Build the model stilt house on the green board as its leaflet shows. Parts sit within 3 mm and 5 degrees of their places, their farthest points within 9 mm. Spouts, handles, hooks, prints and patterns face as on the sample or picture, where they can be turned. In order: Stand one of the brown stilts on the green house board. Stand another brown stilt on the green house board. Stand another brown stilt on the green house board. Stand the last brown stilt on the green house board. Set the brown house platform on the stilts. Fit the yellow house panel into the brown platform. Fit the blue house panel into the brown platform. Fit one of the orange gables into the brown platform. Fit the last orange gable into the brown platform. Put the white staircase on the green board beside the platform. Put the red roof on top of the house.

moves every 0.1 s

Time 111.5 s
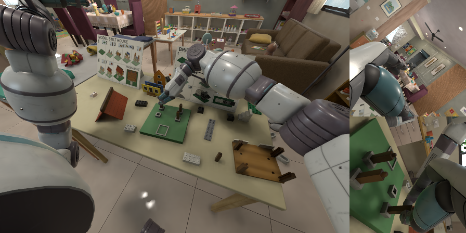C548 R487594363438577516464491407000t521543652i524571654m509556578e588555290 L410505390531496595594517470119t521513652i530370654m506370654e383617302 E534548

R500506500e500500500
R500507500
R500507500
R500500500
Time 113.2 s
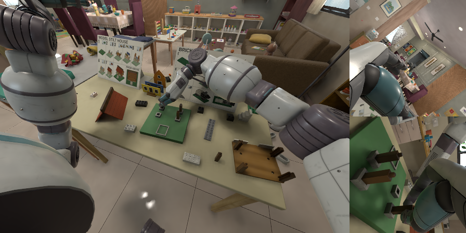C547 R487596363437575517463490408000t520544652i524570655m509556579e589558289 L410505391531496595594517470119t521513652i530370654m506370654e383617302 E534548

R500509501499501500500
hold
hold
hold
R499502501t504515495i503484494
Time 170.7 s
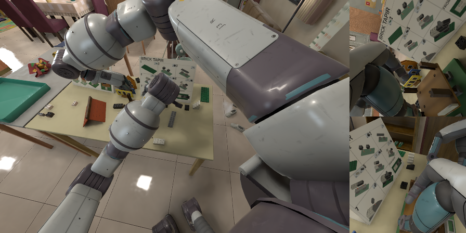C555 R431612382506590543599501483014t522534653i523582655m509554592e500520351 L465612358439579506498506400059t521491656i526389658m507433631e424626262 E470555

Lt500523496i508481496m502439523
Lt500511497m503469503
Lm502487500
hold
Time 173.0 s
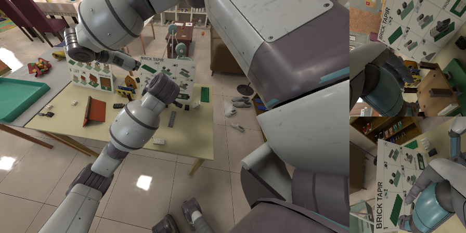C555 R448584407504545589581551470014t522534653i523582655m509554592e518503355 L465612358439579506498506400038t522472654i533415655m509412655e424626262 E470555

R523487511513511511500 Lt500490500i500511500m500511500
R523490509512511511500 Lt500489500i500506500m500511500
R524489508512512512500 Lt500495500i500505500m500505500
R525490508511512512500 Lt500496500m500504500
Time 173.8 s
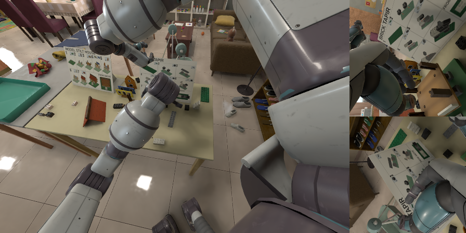C555 R468576413524519595550582472014t522534653i523582655m509554592e535499358 L465612358439579506498506400011t522458653i533427654m509426654e424625262 E470555

R526496502510512512500 Lm500499500
R525496502510512512500 Li500499500m500499500
R526497501510513513500
R526498500510513513500e524500502
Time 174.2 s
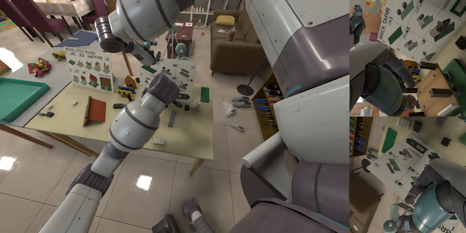C555 R480574413540509591527594479014t522534653i523582655m509554592e545499360 L465612358439579506498506400014t521459653i534425654m509425654e424626262 E470555

R526498499509512513500e522499501
R526499498509512512500
R526500498509513513500
R525499498510513513500
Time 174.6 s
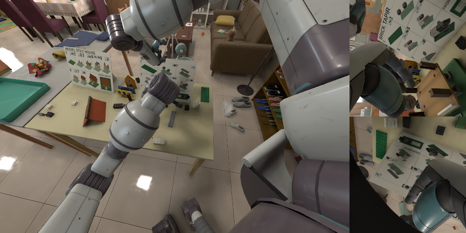C555 R492573412554506584506599489014t522534653i523582655m509554592e556499360 L465612358439579506498506400014t521459653i534425654m509425654e424626262 E470555

R525500497509513513500
R524501496509513512500
R524501496509513512500 L497500503500500499500
R522502496508512512500 L494501506
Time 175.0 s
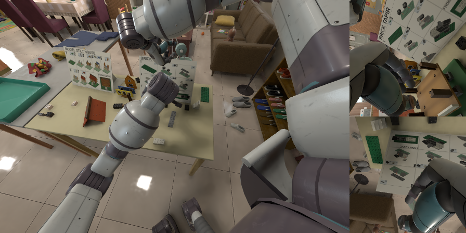C555 R502574410567506574487599503014t522534653i523582655m509554592e566502360 L464612358440579506498505400014t521459653i534425654m509425654e424626262 E470555

R514501497505508508500e515499498 L494501505
R505501499502503503500e504498499
hold
hold
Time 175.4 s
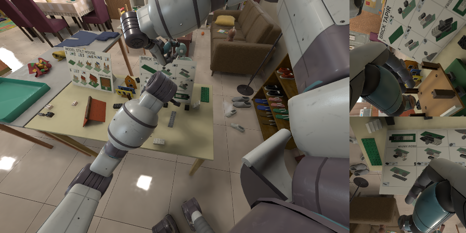C555 R505574409570507571483598507014t522534653i523582655m509554592e570502360 L463612359440579506498506400014t521459653i534425654m509425654e424625262 E470555

hold
hold
L501499500
L501499500
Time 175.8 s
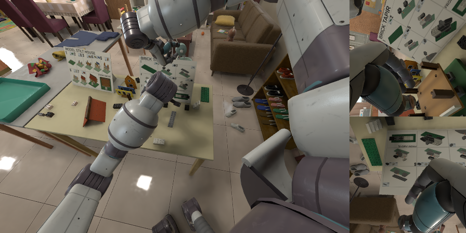C555 R505574409570507571483598507014t522534653i523582655m509554592e570502360 L463612359440579506498506400014t521459653i534425654m509425654e423625262 E470555

hold
hold
hold
R509501497504505505500 L490502510499502498500
R518502495507510510500 L479504520499503496500
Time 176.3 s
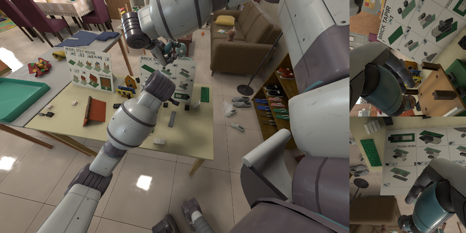C555 R506574409572508569481598509014t522534653i523582655m509554592e571502360 L462612361440580506497505400014t521459653i533425654m509425654e423625262 E470555

R523503494509513513500 L468505530498503495500e485493499
R523504494509513513500 L463506535498503494500e483491501
R522504494508513513500 L459506538499504493500e483489502
R521505494508513513500 L458508538499504493500e485490502
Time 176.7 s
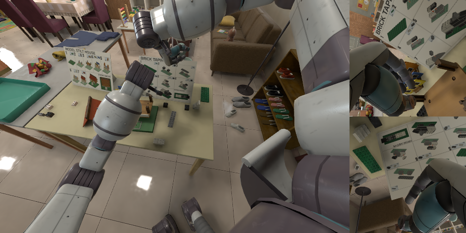C555 R517577405582515555465589528014t522534653i523582655m509554592e582505359 L446615376448585506492502400014t521459653i533425654m509425654e417622263 E470555

R520503493508514513500 L458506538499504493500e486488505
R520504492508514512500 L458507538499504493500e487487507
R519505492508514512500 L458508539499504493500
R518505492509514513500 L458508539499505493500
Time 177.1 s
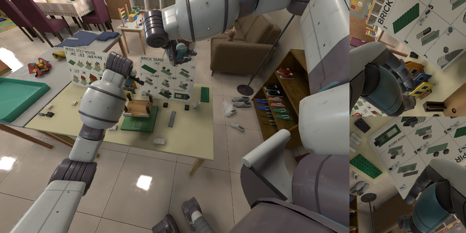C555 R525579401588525540457578546014t522534653i523582655m509554592e591508357 L430618392457590506487500401014t521459653i533425654m509425654e412616266 E470555

R518505492508514513500 L459512538499505492500
R518504492508513512500 L460516536499505492500
R517504492508513512500e522505492 L463524533499505492500
R516504491508514512500 L468531529499505492500e497488508
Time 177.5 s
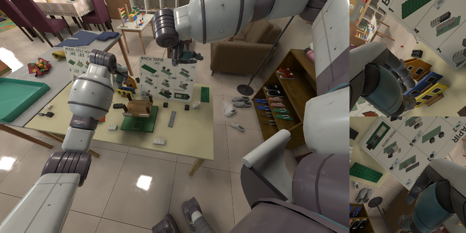C555 R532581397589537527455563563014t522534653i523582655m509554592e601511354 L415626406468595506480499402014t521459653i533425654m509425654e410608271 E470555

R516504491508514512500 L477535520500504492500
R515502491508514513500 L485530513500503494500
R516506490507514513500 L494527504500502496500
R516504491508514512500 L498516502
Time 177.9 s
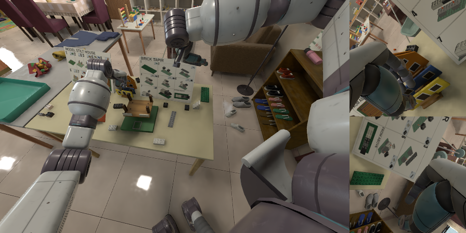C555 R538584393585551514459547578014t522534653i523582655m509554592e611514350 L410638411476597506477500403014t521459653i533425654m509425654e410607273 E470555

R515503491508514512500 L500507500
R515504491507514512500 L500504499500501500500
R515504491507514512500
R514504491508514512500
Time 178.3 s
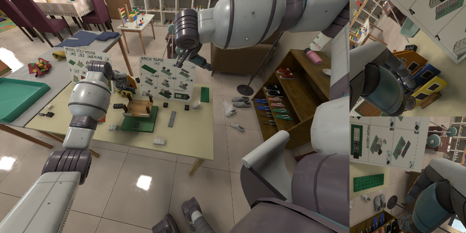C555 R544586389577564504469531590014t522534653i523582655m509554592e620519346 L410640411476597506476500403014t521459653i533425654m509425654e410608273 E470555

R514504490508514512500
R514504490508514512500
R515504490507514512500
R515505490507514512500
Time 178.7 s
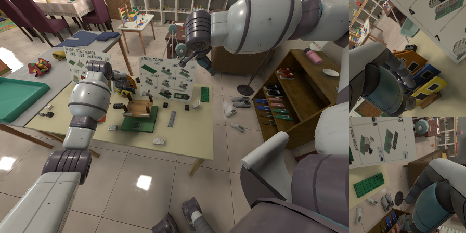C555 R549588385566575498482518597014t522534653i523582655m509554592e629523340 L410640411476597506476500403014t521459653i533425654m509425654e410608273 E470555

R515505490508514512500
R514504489508514512500
R514504489507514512500
R513504490506512511500
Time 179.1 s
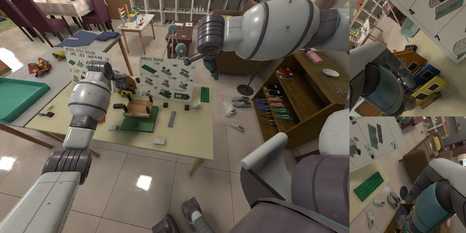C555 R555590380549587495502504600014t522534653i523582655m509554592e638528332 L410640411476597506476500403014t521459653i533425654m509425654e410608273 E470555

R510504492505509508500
R507502495503507506500
R503501497
hold
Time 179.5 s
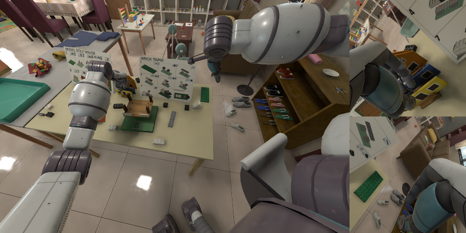C555 R557591378542590495510501599014t522534653i523582655m509554592e643530328 L410640411476597506476500403014t521459653i533425654m509425654e410608273 E470555

hold
hold
R500500500501500500500 L500504501
L500507501
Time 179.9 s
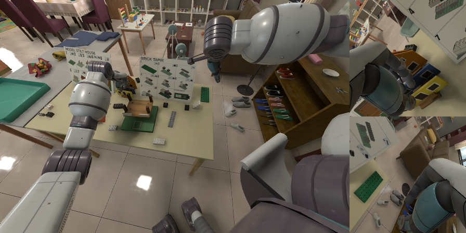C555 R557591378542590496510500600014t522534653i523582655m509554592e643530328 L410641412476597506476500403014t521459653i533425654m509425654e411608273 E470555

R500501500500500500500 L500510500500499500500
L500509500
L500508500
L500506499
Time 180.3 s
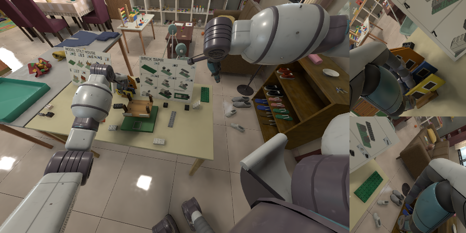C555 R557591378542590495510500600014t522534653i523582655m509554592e643530328 L410644411476597506477500403014t521459653i533425654m509425654e411609272 E470555

L500505499
L500505499t500499500i500501500m500502500
L499504499t500496500i500504500m500505500
L499505499i500504500m500505500
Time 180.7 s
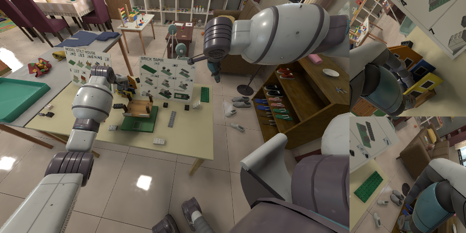C555 R557591378542590495510500600014t522534653i523582655m509554592e643530328 L410646411476597506477500403009t521457653i534427655m509428655e412610272 E470555

Lt500496500i500505500m500505500
Lt500496500i500505500m500505500
Li500505500m500505500
Lt500501500i500501500m500501500
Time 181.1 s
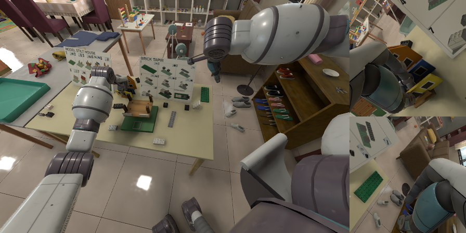C555 R557591378542590495510500600014t522534653i523582655m509554592e643530328 L410647411476597506477500403003t521455653i534432655m509432655e412610271 E470555

Lt501494498i499502499m499502498
Lt502487496i499504498m499505497
Lt502483494i499507497m499507496
Lt502485495i499507497
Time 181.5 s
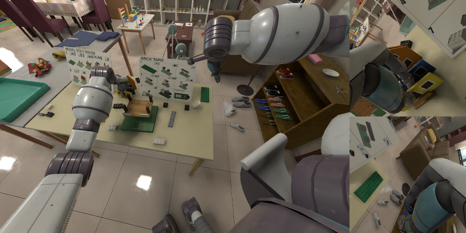C555 R557591378542590495510500600014t522534653i523582655m509554592e643530328 L410647411476597506477500403000t521452652i534432654m509433654e412610271 E470555

Li498508497m499508496
hold
hold
L500496500
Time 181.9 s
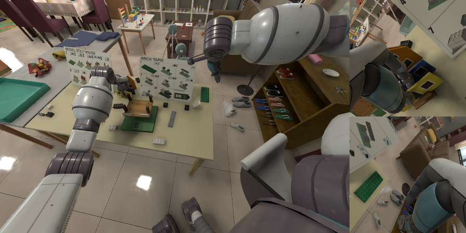C555 R557591378542590495510500600014t522534653i523582655m509554592e643530328 L410647411476597506477500403000t521453652i533432654m508433654e412610271 E470555

L500491500
L500483500
L501478500
L502470499500499500500
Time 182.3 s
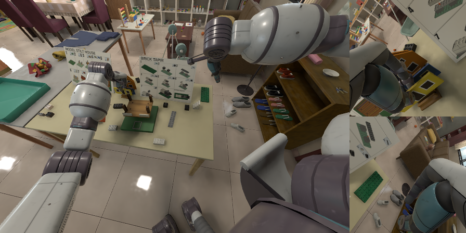C555 R557591378542590495510500600014t522534653i523582655m509554592e643531328 L410639411476597506477500403000t521453652i533432654m508433654e411609272 E470555

L503464496
L507457490500498500500
L512454484500497500500e490494498
L518457476500497500500e480492493
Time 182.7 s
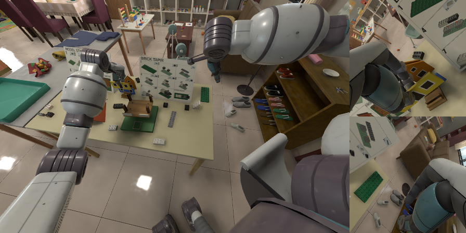C555 R557592378542590495510500600014t522534653i523582655m509554592e643530328 L413624407475597506479501402000t521453652i533432654m508433654e408607272 E470555

L522462470499497500500e477492490
L525470464499497500500e474492487
L528476461t501486495e480498486
L529483459499498500500e489505485
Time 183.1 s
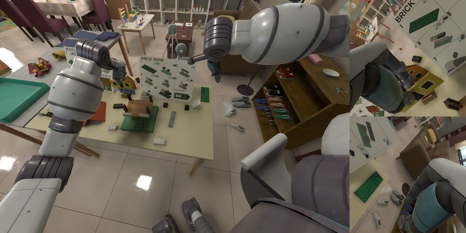C555 R557591378542590495510500600014t522534653i523582655m509554592e643530328 L423610393474597506483501401000t521453652i533432654m508433654e398604267 E470555

L531487458499498499500e497511487
L532489457499497499500
L532492457
L531493457498498500500
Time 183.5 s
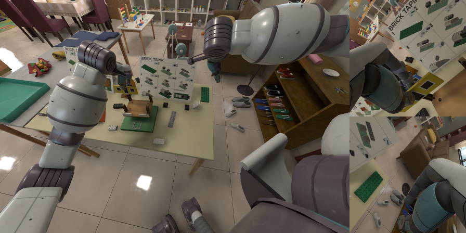C555 R557591378542590495510500600014t522534653i523582655m509554592e643530328 L437605374475597505486502401000t521452652i533432654m508433654e398610261 E470555

L530496459498497500500
L526502465
L521508473499498500500
L512512484
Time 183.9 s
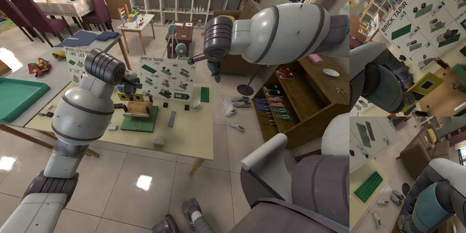C555 R557591378542590495510500600014t522534653i523582655m509554592e643530328 L446605361475597504489501401000t521452652i533432654m508433654e400615257 E470555

L505511493
L501507499
L500503500
hold
hold
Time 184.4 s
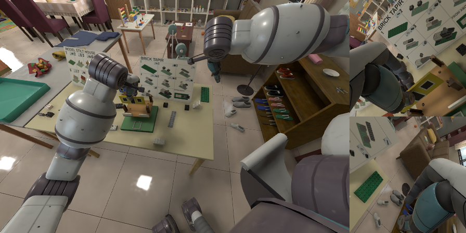C555 R557591378542590495510500600014t522534653i523582655m509554592e643530328 L447608359475597503489500401000t521452652i533432654m508433654e400617255 E470555

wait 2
L499500500
hold
Lt500487496
hold
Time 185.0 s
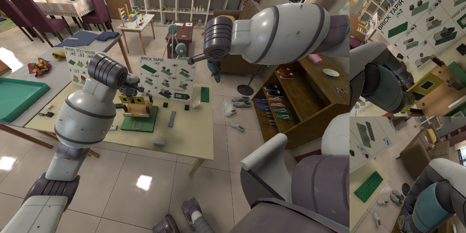C555 R557591378542590495510500600014t522534653i523582655m509554592e643530328 L447608359475597503489500401000t521452652i533432654m508433654e400617255 E470555

hold
L500502500
L500505500501500500500
L501508500
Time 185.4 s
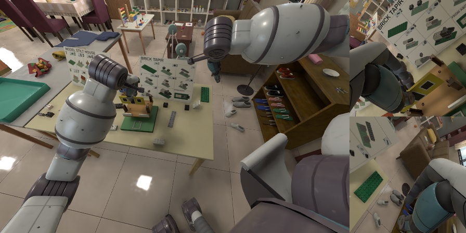C555 R557591378542590495510500600014t522534653i523582655m509554592e643530328 L447609359475597503489501401000t521453653i533433654m508433654e400617254 E470555

L501509500
L501508500501501500500
L501507500
hold
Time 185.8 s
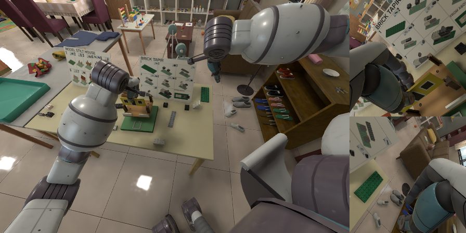C555 R557591378542590495510500600014t522534653i523582655m509554592e643530328 L447612359475597505489502401000t521453653i533433654m508433654e400619252 E470555

L500502500
hold
hold
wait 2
L500500500500499500500
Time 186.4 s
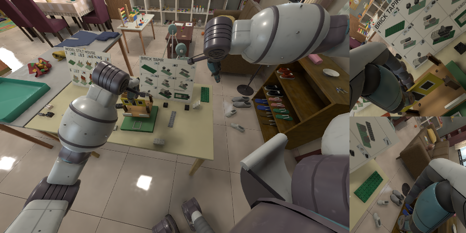C555 R557591378542590495510500600014t522534653i523582655m509554592e643530328 L447613359475597505489502401000t521453653i533433654m508433654e400619252 E470555

hold
L500501500
L500502500
L500503500
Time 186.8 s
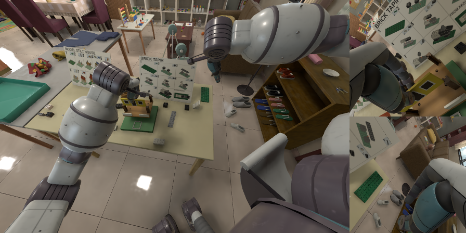C555 R557591378542590495510500600014t522534653i523582655m509554592e643530328 L447613359475597504489502401000t521453653i533433654m508433654e400619252 E470555

L500504500
L500503500
L500502500
hold
hold
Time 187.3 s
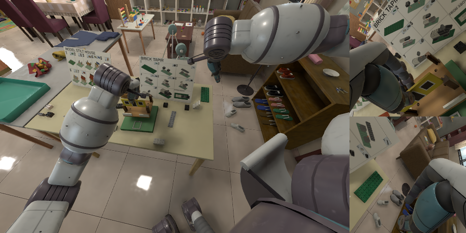C555 R557591378542590495510500600014t522534653i523582655m509554592e643530328 L447615359475597504489502401000t521453653i533433654m508433654e401620251 E470555

hold
L500503500
L500508500
L500513500
L499515500
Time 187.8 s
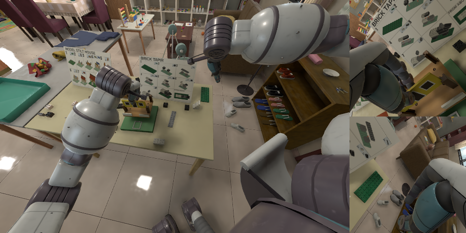C555 R557591378542590495510500600014t522534653i523582655m509554592e643530328 L447617359475597504489502401000t521453653i533433654m508433654e401621250 E470555

L499516500
L500516500e499503493
L500515500
L500513500
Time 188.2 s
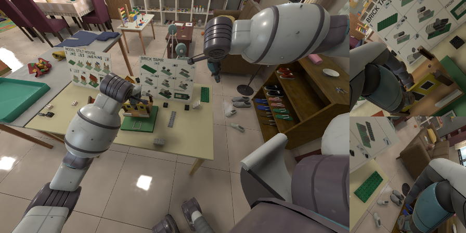C555 R557591378542590495510500600014t522534653i523582655m509554592e643530328 L447624359475597504489502401000t521453653i533433654m508433654e401623247 E470555

R500500500 L500511500
L500507500
hold
L500501500t500486495m500507497
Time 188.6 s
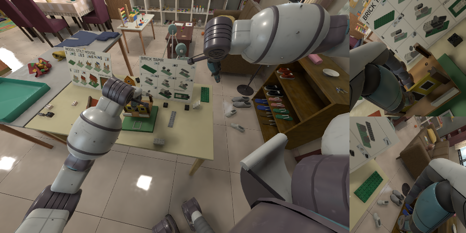C555 R557591378542590495510500600014t522534653i523582655m509554592e643530328 L447627359475597504489502401000t521453653i533433654m508433654e401624245 E470555

hold
hold
Lt500493498i499504499m500504499
L500501500t500501500i500501500m499500500
Li500499500
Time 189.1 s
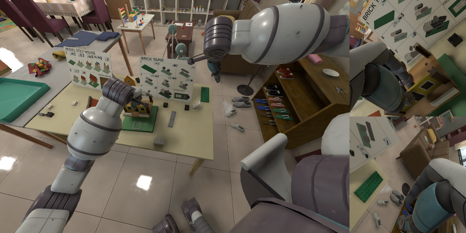C555 R557591378542590495510500600014t522534653i523582655m509554592e643530328 L447627359475597504489502401000t521453653i533432655m509432655e401624245 E470555

Lt500501500m500499500
Li500499500m500499500
Lt500501500i500498500m500498500
Lt500504499i500495499m500495499
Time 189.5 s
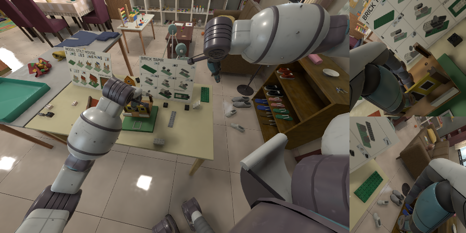C555 R557591378542590495510500600014t522534653i523582655m509554592e643530328 L447627359475597504489502401004t520455653i533430655m508431655e401624245 E470555

Lt500504500i500496500
Li500496500m500496500
Lt501501501
Lm501499500
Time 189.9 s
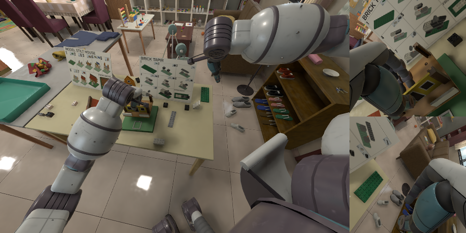C555 R557591378542590495510500600014t522534653i523582655m509554592e643530328 L447627359475597504489502401013t520459653i533426654m508426654e401624245 E470555

Lm501499500
hold
hold
hold
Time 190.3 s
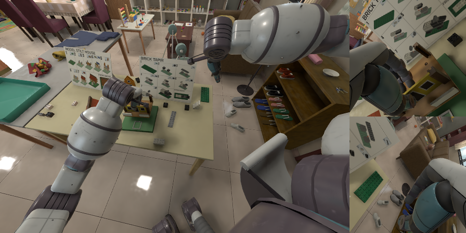C555 R557591378542590495510500600014t522534653i523582655m509554592e643530328 L447627359475597504489502401013t521459653i533425654m509425654e401624245 E470555

hold
hold
hold
hold
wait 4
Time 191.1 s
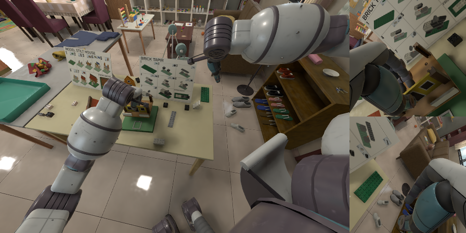C555 R557591378542590495510500600014t522534653i523582655m509554592e643530328 L447627359475597504489502401013t521459653i533425654m509425654e401624245 E470555

hold
hold
L500495500
L500490500
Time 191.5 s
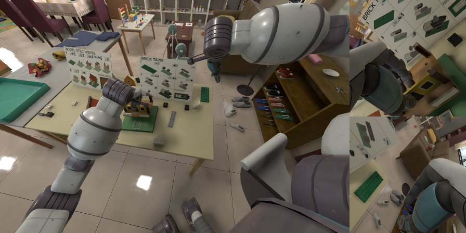C555 R557591378542590495510500600014t522534653i523582655m509554592e643530328 L447627359475597504489502401013t521459653i533425654m509425654e401624245 E470555

L500481501500500499500
L498476504
L489473515499501497500
L480476527499503496500
